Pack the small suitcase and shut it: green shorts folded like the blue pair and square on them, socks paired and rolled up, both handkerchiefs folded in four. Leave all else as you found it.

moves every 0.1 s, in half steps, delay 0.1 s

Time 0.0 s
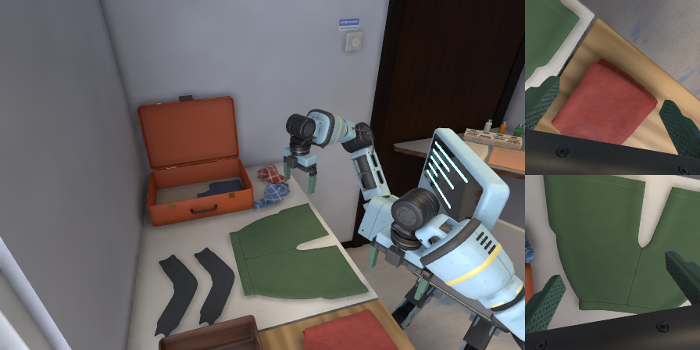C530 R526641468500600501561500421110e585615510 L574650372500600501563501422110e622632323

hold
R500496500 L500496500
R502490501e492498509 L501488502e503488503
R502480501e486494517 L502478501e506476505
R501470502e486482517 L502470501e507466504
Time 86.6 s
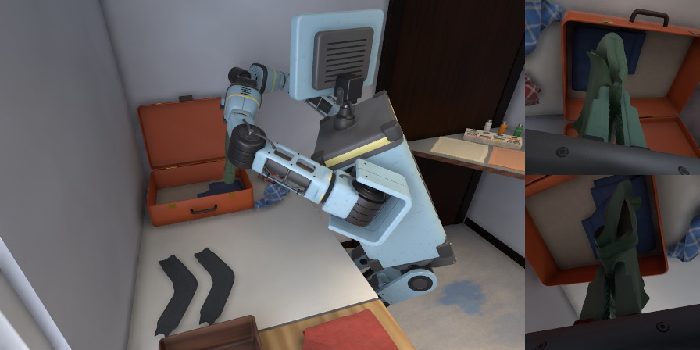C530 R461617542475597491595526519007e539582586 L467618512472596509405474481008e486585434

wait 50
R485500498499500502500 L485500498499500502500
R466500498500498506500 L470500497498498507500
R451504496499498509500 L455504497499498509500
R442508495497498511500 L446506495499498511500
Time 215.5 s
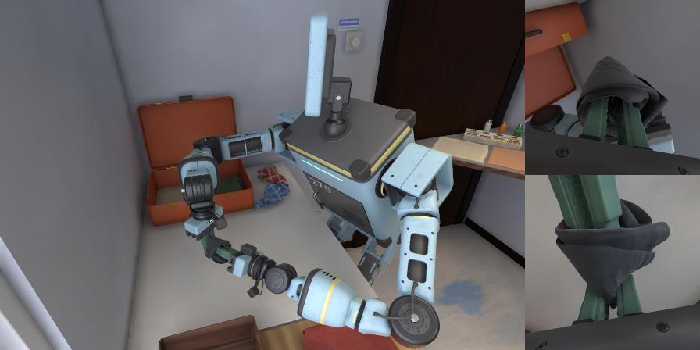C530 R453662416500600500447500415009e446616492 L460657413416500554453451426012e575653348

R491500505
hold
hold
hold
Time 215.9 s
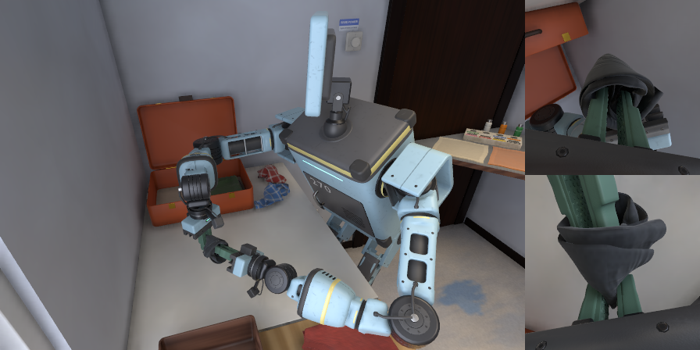C530 R452662416500600500447500415009e446616493 L460657413416500554453451426012e575653348

R495500504
R490500507
R483500512
R479500515
R477500515
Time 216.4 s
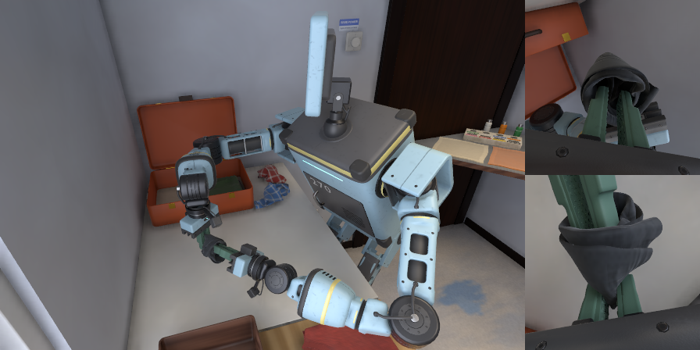C530 R449662418500600500447500415009e445616495 L460657413416500554453451426012e575653348

R479500513
R479500513e495490512
R479500513e495490518
R483498512e497500511
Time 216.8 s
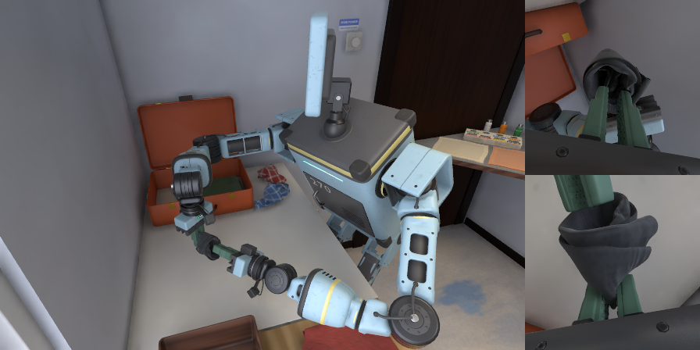C530 R445662421500600500446500416009e444615498 L460657413416500554453451426012e575653347

R488498508e499502509
R493500504
L500502500
hold
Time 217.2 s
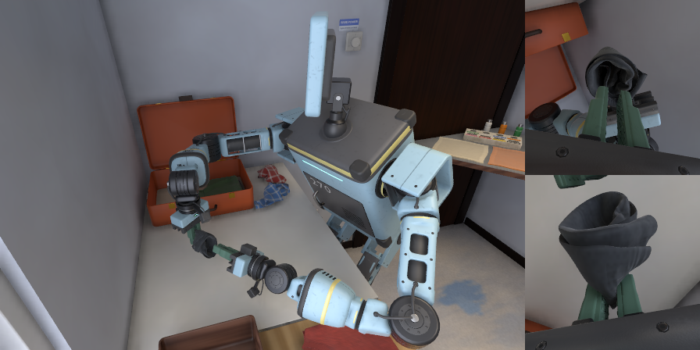C530 R442662423500600500447500415009e444616499 L460657413416500554453451426012e575653348

hold
B498502496
B491509486
R502500499 B483518474
B477523467
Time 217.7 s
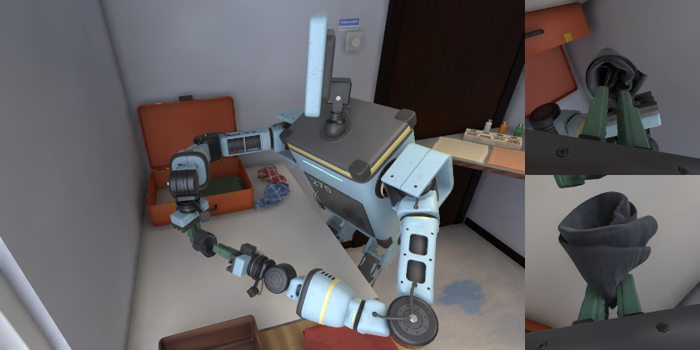C530 R443662426501600500444500417009e450616504 L461658415417500556451451428012e575653347

B478523468
B484516477
B493507490
hold
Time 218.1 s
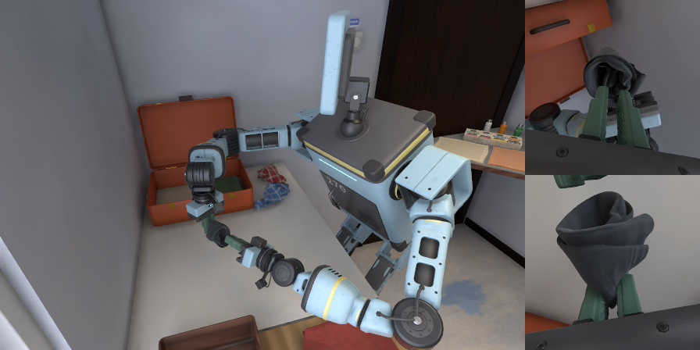C530 R453661435500600500438500422009e462616511 L469657423422499562446451432012e575653346

hold
hold
hold
hold
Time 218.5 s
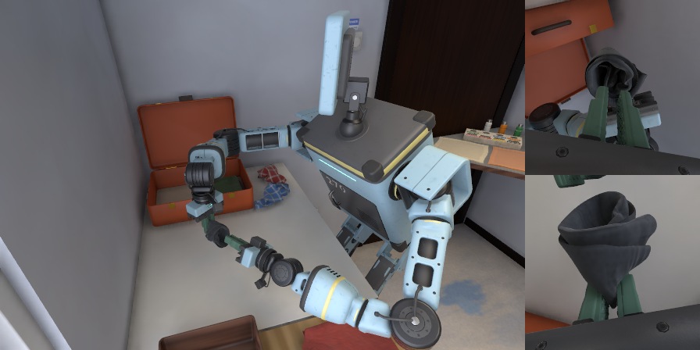C530 R452662435500600500438500422009e461616511 L468657423422500562446451432012e575653346

hold
R497498503
R486490517504494501500
R472480532506488500500
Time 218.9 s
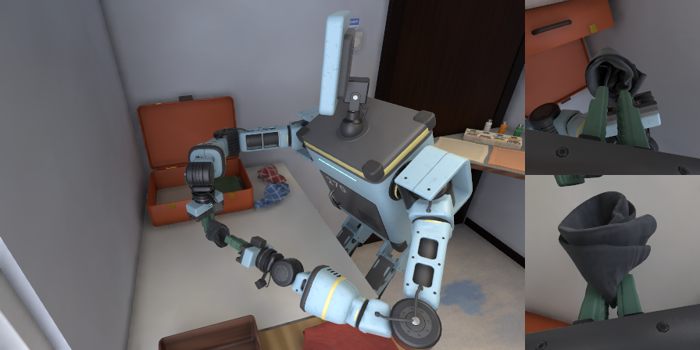C530 R450661436500600501440501420009e461615511 L468657422422500562446451432012e575653346

R458472548510484499500
R450468561513480500500
R446470569515478502500e499472530
R446474571515478502500e501458529
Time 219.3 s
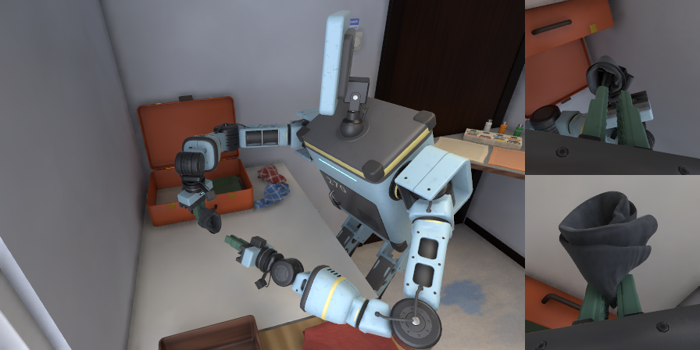C530 R440655448499600510451508413009e461611517 L468657423422500562446451432012e575653346

R447478573515478500500e501462531
R447482575515478500500e502470533
R448492576515480500500e502474535
R447486575513480502500e502476535
